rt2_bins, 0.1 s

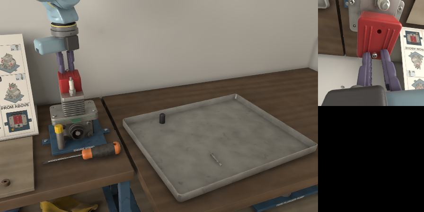R 599 -197 206, 0 0 -100, -35 94 0, 16. Base. Camera -201 -146 507, 81 -33 -48, -36 -93 3

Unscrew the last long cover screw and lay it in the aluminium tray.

0 127 128 128 128 129 108 200 128 128 128
